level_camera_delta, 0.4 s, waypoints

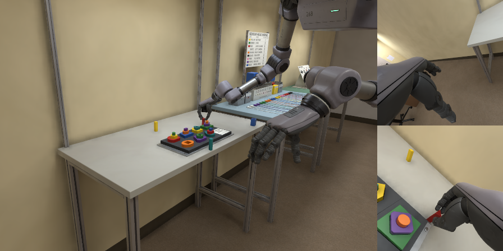R 100 429 1493, -6 100 3, -86 -7 51, 16, tips 15 29 124, 22 60 126, 5 60 125, -11 40 66, -27 37 59. L 220 266 587, -11 99 -7, 99 11 13, 96, tips 15 12 123, 26 -105 124, 5 -106 125, -16 -106 122, -40 -102 103. Base. Camera 1340, 1 31 95, 100 -2 0

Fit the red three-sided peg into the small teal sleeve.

R500500500500500500484t500507500i499492500m500491500r500500499l500500500 L500500500500499500500 B500500500
